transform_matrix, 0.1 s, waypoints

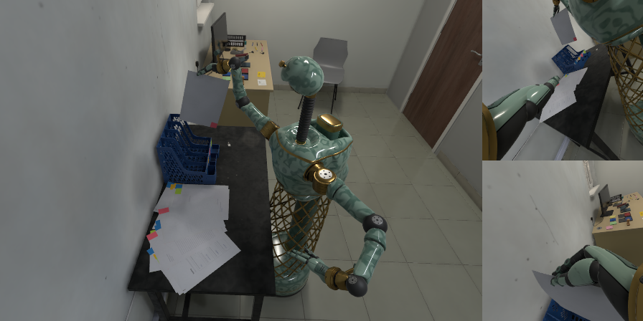R 278 -542 565, 88 -24 -41, -34 -92 -20, 0, tips 14 33 106, 19 41 105, 4 42 106. L 259 380 214, -5 -30 -95, -41 87 -26, 24, tips 46 -87 62, 22 -118 85, 3 -129 85. Camera 696 653 1102, -37 -66 -66, -88 47 2
right matrix: 0.327 -0.342 0.881 0.278 -0.317 -0.918 -0.239 -0.542 0.890 -0.201 -0.408 0.565; gripper: 0.000; thumb: 0.014 0.033 0.106; index: 0.019 0.041 0.105; middle: 0.004 0.042 0.106
left matrix: -0.910 -0.411 -0.048 0.259 -0.379 0.874 -0.305 0.380 0.167 -0.259 -0.951 0.214; gripper: 0.024; thumb: 0.046 -0.087 0.062; index: 0.022 -0.118 0.085; middle: 0.003 -0.129 0.085

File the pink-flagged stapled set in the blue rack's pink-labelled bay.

right matrix: 0.324 -0.349 0.879 0.278 -0.319 -0.915 -0.246 -0.545 0.891 -0.201 -0.408 0.566; thumb: 0.014 0.049 0.101; index: 0.017 0.034 0.102; middle: 0.004 0.038 0.104
left matrix: -0.910 -0.411 -0.048 0.258 -0.379 0.873 -0.306 0.381 0.168 -0.260 -0.951 0.214; index: 0.022 -0.120 0.082
